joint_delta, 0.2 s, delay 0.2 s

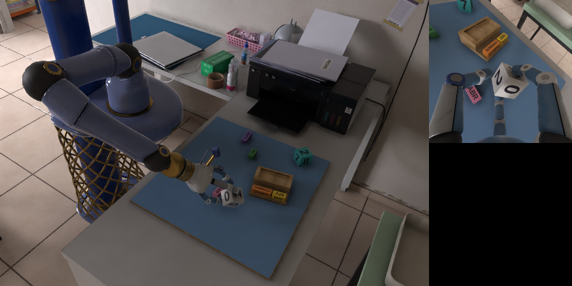R joints 88 69 59 120 8 8 5, 522 -129 80, 67 46 -58, 43 -88 -20, 44, tips 0 -26 145, 29 14 146, -29 13 146. Torso joints 506. Base. Camera 777 -775 872, -33 68 -66, 88 47 4

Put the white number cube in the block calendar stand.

R369383456478376527395485t500500500i493500499m508499498
